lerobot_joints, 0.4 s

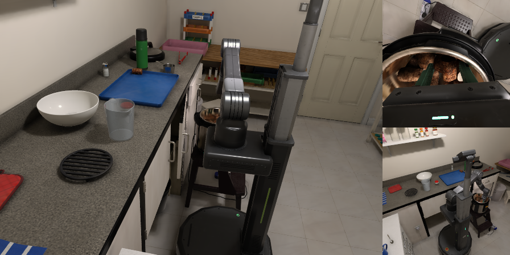R joints 85 77 65 0 38 70, 46 -595 716, 0 0 -100, -41 91 0, 57. Torso joints 530. Base. Camera 154 1137 1640, 7 -86 -50, -99 -11 6
{"j1.pos": 85.1, "j2.pos": 77.1, "j3.pos": 64.9, "j4.pos": 0.2, "j5.pos": 38.1, "j6.pos": 70.4, "grip.pos": 52, "t1.pos": 530.4, "forward.pos": 0.0, "left.pos": 0.0, "turn_left.pos": 0.0}

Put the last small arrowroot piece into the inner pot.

{"j1.pos": 82.3, "j2.pos": 69.3, "j3.pos": 68.4, "j4.pos": 0.3, "j5.pos": 42.2, "j6.pos": 66.3, "grip.pos": 94, "t1.pos": 530.4, "forward.pos": 0.0, "left.pos": 0.0, "turn_left.pos": 0.0}
